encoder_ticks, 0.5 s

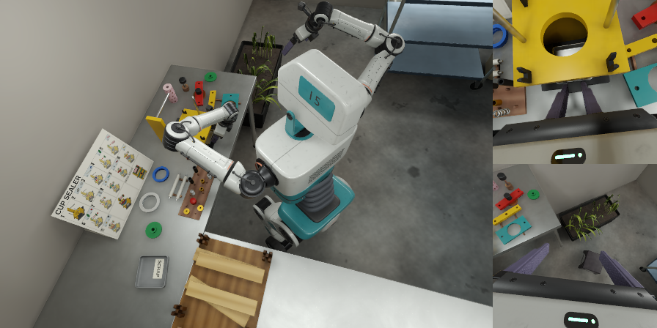R joints 132 76 -104 111 -88 87 -145, 484 -381 284, 50 0 -87, 0 -100 0, 128. L joints 109 22 -122 110 -103 76 -55, 479 153 44, 34 27 -90, 59 -81 -3, 32. Torso joints 252. Base. Camera -279 421 1209, 41 -22 -89, -62 -78 -9
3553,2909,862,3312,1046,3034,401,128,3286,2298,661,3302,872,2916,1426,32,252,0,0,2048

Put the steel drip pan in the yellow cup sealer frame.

3553,2909,862,3312,1046,3034,402,128,3275,2316,648,3267,857,2896,1384,0,252,0,0,2048
